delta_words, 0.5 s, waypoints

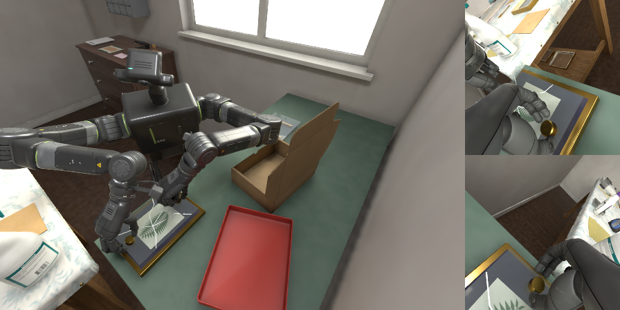R -300 571 268, 0 100 -1, -47 0 -89, 29, tips 15 24 125, 24 68 125, 6 68 125, -10 41 64, -22 39 58. L -191 573 408, 0 100 1, 93 -1 38, 28, tips 16 -25 124, 24 -68 125, 6 -68 125, -10 -41 64, -21 -39 58. Base. Camera 605, -1 68 73, 100 1 0

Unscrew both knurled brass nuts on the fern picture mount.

R right 1 up 1 away 1 cw 34 close 3t501503500i500500500m500500500r500499500l501501500 L left 1 up 1 away 1 cw 34 tipleft 1 close 2t499498500m500500500r500501500l500500500 B500500500
